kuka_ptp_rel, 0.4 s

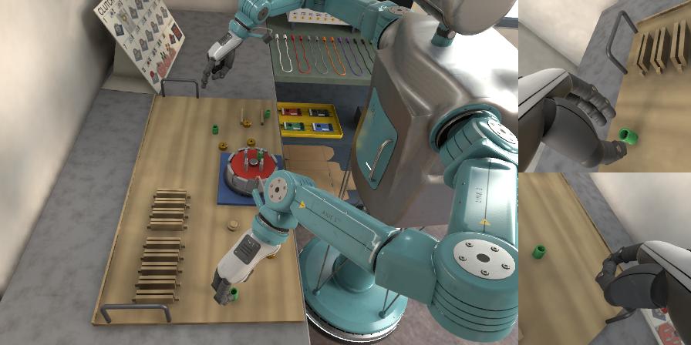R joints 93 65 -82 110 75 -58 23, 537 -270 969, 0 1 -100, 90 43 0, 0, tips 33 78 95, 29 110 122, 5 40 64. L joints 117 64 -121 121 52 -83 108, 490 363 919, 0 0 -100, -70 -71 0, 31, tips 15 -24 124, 24 -70 126, 7 -70 126. Torso joints 265. Base. Camera 508 676 1552, -8 -69 -72, -100 4 8

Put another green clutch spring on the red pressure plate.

R: PTP_REL {A1 0.02, A2 0.04, A3 0.00, A4 0.08, A5 -0.02, A6 -0.02, A7 0.05}
L: PTP_REL {A1 -1.82, A2 -0.70, A3 -0.33, A4 -0.69, A5 -1.46, A6 0.99, A7 1.23}
L: GRIP(30.9)
